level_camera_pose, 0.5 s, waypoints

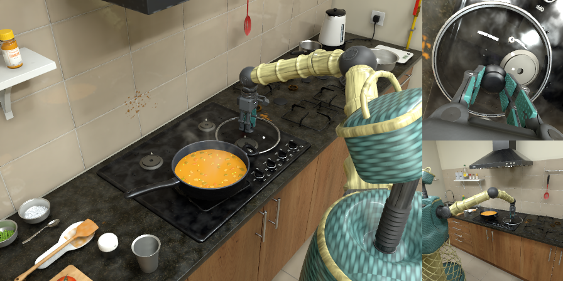R 146 1035 1562, -1 100 1, -51 0 -86, 43. Base. Camera 1098, -1 58 81, 100 1 0
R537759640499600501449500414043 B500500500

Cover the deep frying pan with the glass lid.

R537749641499600500449500414033
